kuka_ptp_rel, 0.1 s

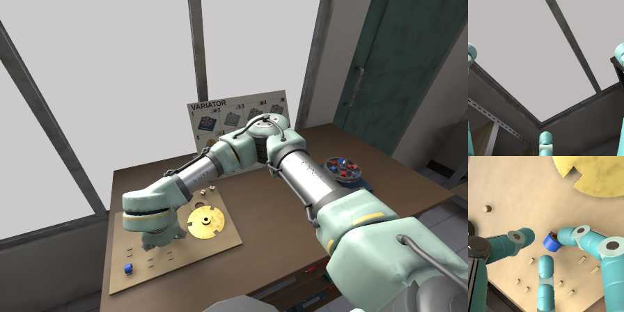R joints 90 18 -102 117 -153 106 77, 481 -42 41, 41 -6 -91, -90 12 -41, 29, tips 0 -22 146, 20 11 146, -19 11 146. L joints 17 62 48 143 -132 93 -93, 398 392 412, 98 -20 -7, -21 -98 -5, 142, tips 0 82 147, 71 -41 147, -71 -41 147. Torso joints 356. Base. Head -30 36. Camera 101 -41 547, 70 -40 -59, -50 -87 0

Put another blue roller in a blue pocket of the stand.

R: PTP_REL {A1 -0.04, A2 0.02, A3 -0.05, A4 -0.03, A5 0.00, A6 -0.14, A7 -0.11}
R: GRIP(29.1)
